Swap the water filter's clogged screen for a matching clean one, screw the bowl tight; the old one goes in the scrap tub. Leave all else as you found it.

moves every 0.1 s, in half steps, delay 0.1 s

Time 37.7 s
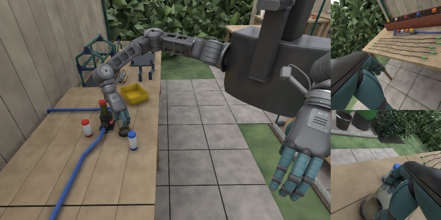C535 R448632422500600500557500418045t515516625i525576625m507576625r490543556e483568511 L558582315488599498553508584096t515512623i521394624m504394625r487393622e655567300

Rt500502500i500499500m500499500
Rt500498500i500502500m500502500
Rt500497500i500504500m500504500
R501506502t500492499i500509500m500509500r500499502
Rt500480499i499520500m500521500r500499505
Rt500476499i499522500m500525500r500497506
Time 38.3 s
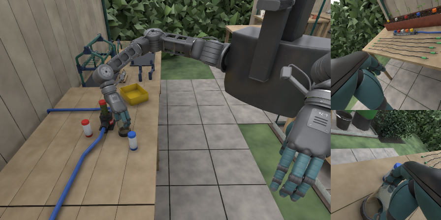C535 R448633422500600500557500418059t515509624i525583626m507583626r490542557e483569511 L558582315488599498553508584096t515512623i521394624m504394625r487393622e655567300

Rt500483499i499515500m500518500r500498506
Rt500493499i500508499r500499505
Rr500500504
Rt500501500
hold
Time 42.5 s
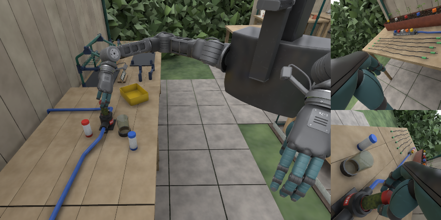C535 R425617438461592490525500403024t515529623i523568625m506569624r490540561e497577529 L558582315488599498553508584096t515512623i521394624m504394625r487393622e655567300

R513458529500508500500e522522516
R527474559500514500500r500501497
R539490582500520500500
R543500597502524499500
R545502601499526498500r500501499
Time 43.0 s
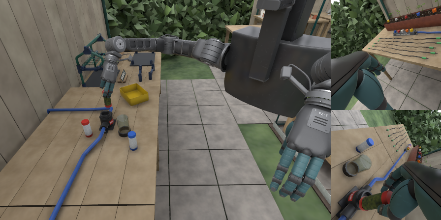C535 R431609451460591495514500401024t515529623i523568625m506568624r490541557e510586538 L558582315488599498553508584096t515512623i521394624m504394625r487393622e655567300

R545502601499526498500e591552536
R545502601500526500500e593550527
R544502599502528499500r500501499e593546521
R544502599502528499500
R542504600500526500500
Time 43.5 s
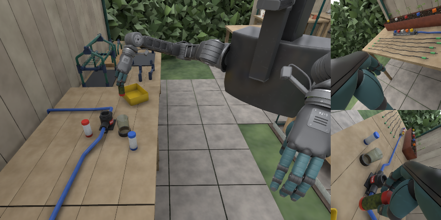C535 R442610475460591503492500400024t515529624i523568625m506568624r490542556e529596544 L558582315488599498553508584096t515512623i521394624m504394625r487393622e655567300

R541510596500524500500e590528505
R537520585501522497500e577528499
R524528557499514498500
R513530529500506500500
R504520511
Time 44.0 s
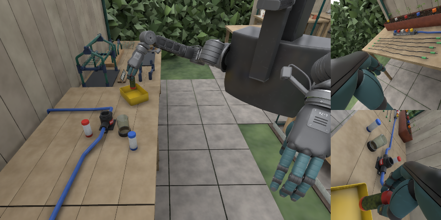C535 R452614498462592511472500404024t515529624i523568625m506568624r490543556e550604545 L558582315488599498553508584096t515512623i521394624m504394625r487393622e655567300

R501508502
hold
hold
R500512500499500498500
R501526502499500496500
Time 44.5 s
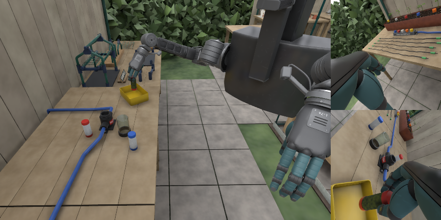C535 R452617499461592512472500404024t515529624i523568625m506568624r490543556e553604545 L558582315488599498553508584096t515512623i521394624m504394625r487393622e655567300

R499544503496500495500
R499554503496500495500t504541479m500478491e511514494
R501550502496500495500
R501538502e509496501
R501526502e511482507
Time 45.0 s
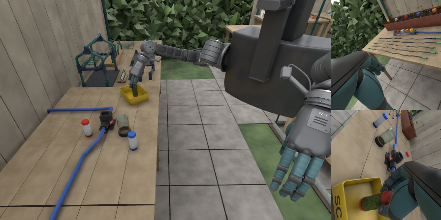C535 R452629500466593509472499404024t512529623i524567625m508569625r490543556e555606544 L558582315488599498553508584096t515512623i521394624m504394625r487393622e655567300

R501520502e509480508
R501514502e506482506
R500510500t509541479i497478491m497477489e504482507
R500506500e504488505
hold
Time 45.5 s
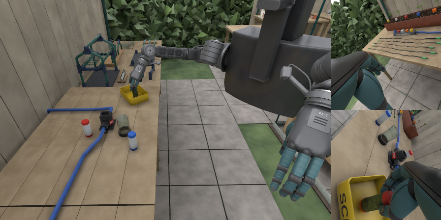C535 R452632500465593509472499404024t511529623i524566625m506569625r490543556e557601546 L558582315488599498553508584096t515512623i521394624m504394625r487393622e655567300

hold
hold
Rt505523493i498489497m500488496
Rt500501500i500500501m500499500e501488504
Rt500498500i500502500m500502500
Rt500497500i500504500m500504500
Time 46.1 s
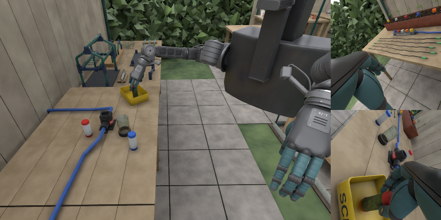C535 R452632500465593509472499404026t511527624i524567625m506569625r490543556e557600546 L558582315488599498553508584096t515512623i521394624m504394625r487393622e655567300

Rt501489500i500511500m500511500r500499502
Rt503475500i500525500m500524500r500499505
Rt503468500i500532500m500531500r500499505
Rt503474499i499522500m500524500r500499506
Rm501512500r500499505
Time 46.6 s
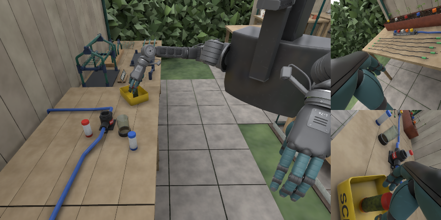C535 R452633500466593509472499404085t514498625i524598626m506598625r490541561e557600546 L558582315488599498553508584096t515512623i521394624m504394625r487393622e655567300

Ri500503499r500499504
hold
Rr500500501
Ri500501500r500500501
hold
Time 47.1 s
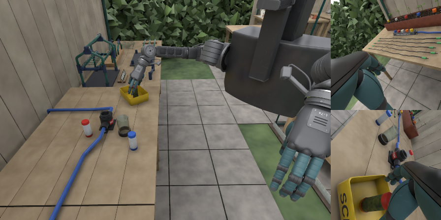C535 R452633500466593509472499404096t515489623i524604625m507605625r490540565e557600546 L558582315488599498553508584096t515512623i521394624m504394625r487393622e655567300

hold
hold
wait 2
Re501490504
hold
R501494502e502482506
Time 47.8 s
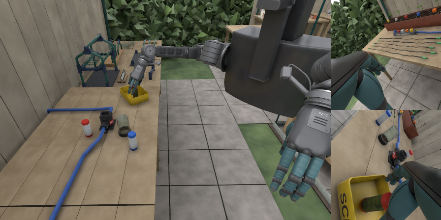C535 R452633500466593509472499404096t515489623i524604625m507605625r490540566e557599546 L558582315488599498553508584096t515512623i521394624m504394625r487393622e655567300

R502484499
R504470499
R505454496
R500444485500496500500
R489444466500490500500
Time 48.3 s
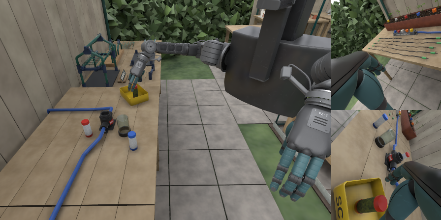C535 R453625500466593509472499404096t515489623i524604625m507605625r490540566e557595548 L558582315488599498553508584096t515512623i521394624m504394625r487393622e655567300

R474456443501486502500e438488503
R460474420501482504500e420494498
R454492408501480504500
R450500402501478504500
R451506404501478502500
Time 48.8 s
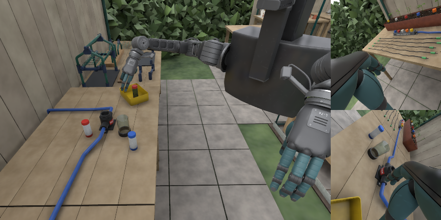C535 R443618478462593504488499401096t515489623i524604625m507605625r490540566e535590547 L558582315488599498553509584096t515512623i521394624m504394625r487393622e655567300

R451506404499478503500
R449506405499478504500e404478468
R449506405499478504500e403476459
R451506404501478504500e408470456
R451506404501478504500
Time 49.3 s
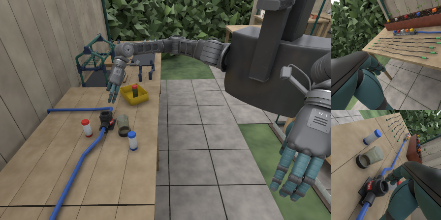C535 R430619453460592496508500400096t515489623i524604625m507605625r490540566e510583538 L558582315488599498553508584096t515512623i521394624m504394625r487393622e655567300

R449504405499478504500
R449506405499480504500
R452506408499480504500
R455506411499480503500
R462504426499484503500
